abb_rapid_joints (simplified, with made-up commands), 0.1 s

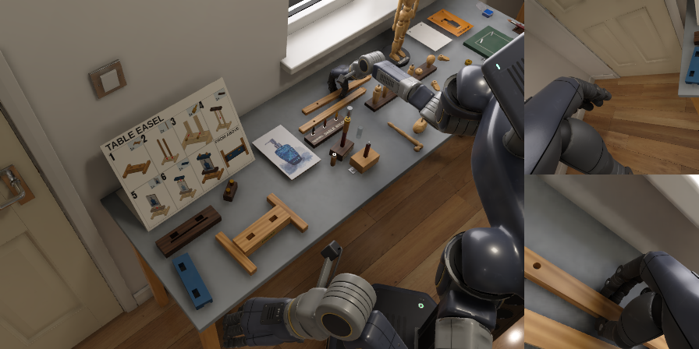R joints 88 47 -58 49 44 -44 -8, 378 -701 16, 0 0 -100, 75 -67 0, 22, tips 15 26 125, 24 63 126, 6 64 125, -10 40 66, -21 39 60. L joints 81 89 -49 106 85 -96 22, 421 363 428, 0 0 -100, -100 0 0, 96, tips 15 12 123, 21 -106 124, 4 -106 125, -13 -107 122, -28 -104 102. Torso joints 627. Base. Camera 363 648 1268, 13 -59 -80, -98 -21 0
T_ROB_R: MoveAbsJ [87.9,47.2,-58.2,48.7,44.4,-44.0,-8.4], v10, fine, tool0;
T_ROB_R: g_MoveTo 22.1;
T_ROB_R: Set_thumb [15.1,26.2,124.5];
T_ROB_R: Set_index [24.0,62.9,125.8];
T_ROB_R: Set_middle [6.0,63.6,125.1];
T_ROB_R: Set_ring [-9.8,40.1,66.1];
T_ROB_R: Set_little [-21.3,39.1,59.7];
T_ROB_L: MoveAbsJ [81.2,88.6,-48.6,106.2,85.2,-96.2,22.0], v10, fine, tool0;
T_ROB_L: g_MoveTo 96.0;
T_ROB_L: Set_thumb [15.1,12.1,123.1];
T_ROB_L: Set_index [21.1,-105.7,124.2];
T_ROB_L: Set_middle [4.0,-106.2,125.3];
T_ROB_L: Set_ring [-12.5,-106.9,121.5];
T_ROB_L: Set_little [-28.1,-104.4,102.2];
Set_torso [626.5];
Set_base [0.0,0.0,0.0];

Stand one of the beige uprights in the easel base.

T_ROB_R: MoveAbsJ [87.9,47.2,-58.2,48.7,44.3,-43.9,-8.4], v10, fine, tool0;
T_ROB_R: g_MoveTo 3.8;
T_ROB_R: Set_thumb [17.6,52.8,115.5];
T_ROB_R: Set_index [21.5,49.5,120.8];
T_ROB_R: Set_middle [6.0,52.8,120.0];
T_ROB_R: Set_ring [-9.8,40.1,63.1];
T_ROB_R: Set_little [-20.8,39.1,56.6];
Set_base [0.0,0.2,0.0];
